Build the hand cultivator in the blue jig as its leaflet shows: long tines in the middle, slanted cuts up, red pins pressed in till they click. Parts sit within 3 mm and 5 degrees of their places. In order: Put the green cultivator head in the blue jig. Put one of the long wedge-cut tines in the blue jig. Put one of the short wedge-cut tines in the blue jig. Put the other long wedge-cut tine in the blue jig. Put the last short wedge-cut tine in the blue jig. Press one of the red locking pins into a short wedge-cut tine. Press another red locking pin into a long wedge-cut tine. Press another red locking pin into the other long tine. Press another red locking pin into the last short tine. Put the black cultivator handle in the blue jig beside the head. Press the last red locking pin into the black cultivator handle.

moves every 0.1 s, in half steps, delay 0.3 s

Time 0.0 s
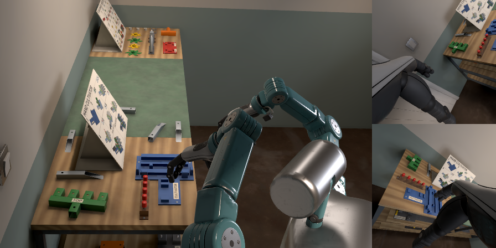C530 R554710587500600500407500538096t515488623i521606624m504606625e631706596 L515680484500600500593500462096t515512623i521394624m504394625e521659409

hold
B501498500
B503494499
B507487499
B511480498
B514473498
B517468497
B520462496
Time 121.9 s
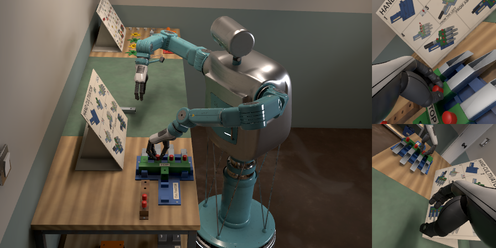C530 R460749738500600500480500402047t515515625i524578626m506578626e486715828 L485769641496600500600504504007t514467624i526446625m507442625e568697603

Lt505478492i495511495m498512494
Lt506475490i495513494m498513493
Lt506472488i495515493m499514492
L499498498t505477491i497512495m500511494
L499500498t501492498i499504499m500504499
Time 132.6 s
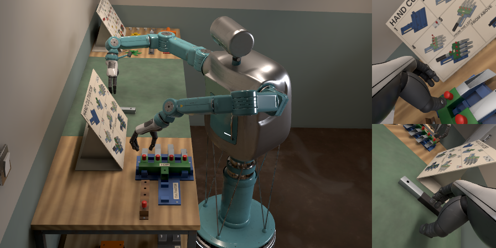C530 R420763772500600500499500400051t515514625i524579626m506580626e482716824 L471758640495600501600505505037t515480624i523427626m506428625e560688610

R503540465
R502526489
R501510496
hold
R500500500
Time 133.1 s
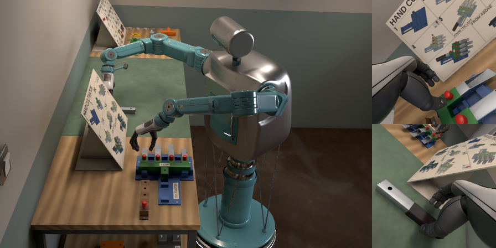C530 R420771757500600501499501400051t515514625i524579626m506580626e476717819 L471758640495600501600505505037t515480625i523427626m506428625e560689610

R500502500t500503500i500495500m500497500
R500512500t500506500i500493500m500494500
R502524499
R502530499t500505499i499492499m500494499
R502530499t500505499i500492499m500494499
R500530500t500504500i500493500m500495500
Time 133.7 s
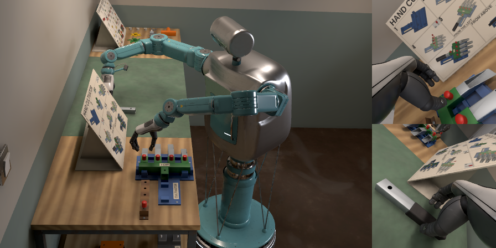C530 R420773757500600500499500400043t515517625i524574626m506576626e476717818 L471758640495600501600505505037t515479625i523427626m506428625e560689610

R500524500t500503500i500495500m500496500
R501516502t500503500i500501500m500496500
Rt500504500m500495500
R500500500t500504500
Rt500499500i500499500m501500500
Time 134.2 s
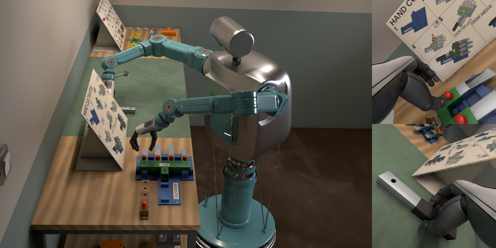C530 R420780757500600500499500400029t515523624i524566626m506568625e476719818 L471758640495600501600505505037t515479625i523427626m506428625e560689610

Rt500507498i499494499m500497498
R500500500t501516496i499490498m500493497
Rt502522494i498489497m499490496
R500494500
R500486500t502522494i498489497m499489497
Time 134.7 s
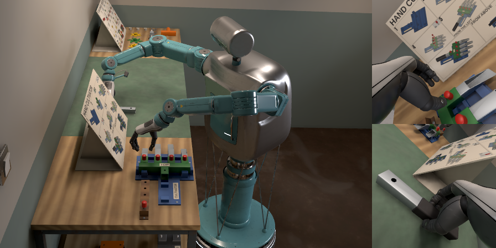C530 R420781757500600500499500400025t515526624i524565625m506566625e476719818 L471758640495600501600505505037t515479625i523427626m506428625e560689610

R500474500
R500460500m500490496
R502432499
R506406498
R523394494500502500500
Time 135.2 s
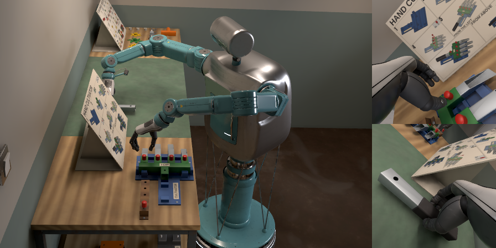C530 R420776757500600500499500400024t515527624i523565625m506565626e476718819 L471758640495600501600505505037t515479625i523427626m506428625e560689610

R547398488500506500500
R568412483500510500500
R584424480500512500500
R590428480499514498500
R592430479499514498500
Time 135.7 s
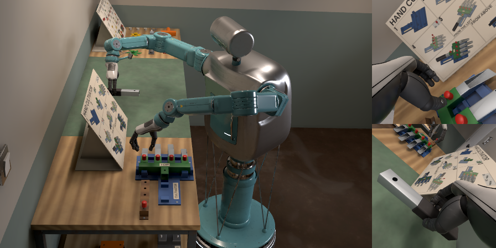C530 R429751755499600500495500400024t515527624i523565625m506565625e481714823 L471758640495600501600505505037t515479625i523427626m506428625e560689610

R586434480499512498500
R578440480499510498500
R561454486499508498500
R543470490499506498500
R521484495
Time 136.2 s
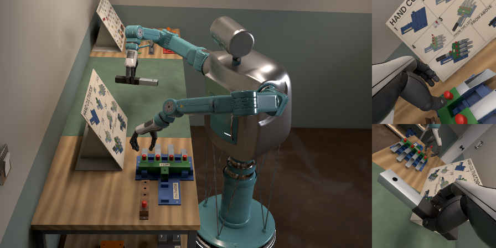C530 R452733749499600500483500401024t515527624i523565625m506565625e487713829 L471758640495600501600505505037t515479625i523427626m506428625e560689610

hold
hold
hold
B501503501
B505512504
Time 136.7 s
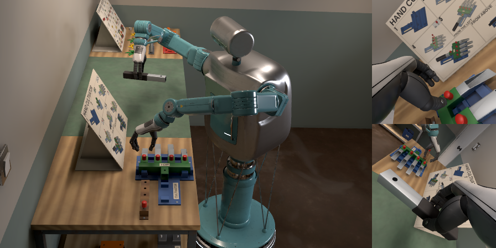C530 R457729748500600500481500402024t515527624i523565625m506565625e488713829 L471758640495600501600505505037t515479625i523427626m506428625e560689610

B510523509
B515535513
B519545517
B522552519
B523556521
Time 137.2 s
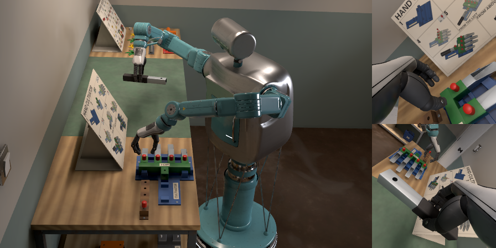C530 R459730735500600500483500401024t515527624i523565625m506565625e487713817 L475758628495600500600505507037t515479625i523427626m506428625e565688600

B524558522
B523557522
B522553520
B519546518
L499498503 B515537514
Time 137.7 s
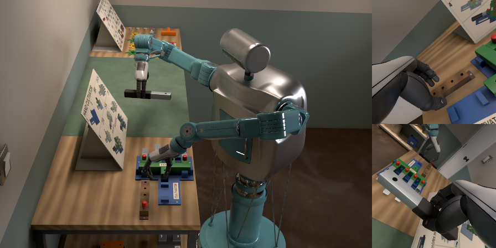C530 R466729693500600500491500400024t515527624i523565625m506565625e488713777 L491758587495600500599505515037t515479625i523427626m506428625e583689567

L499498503500500500500 B511527510
B506515506
hold
hold
hold
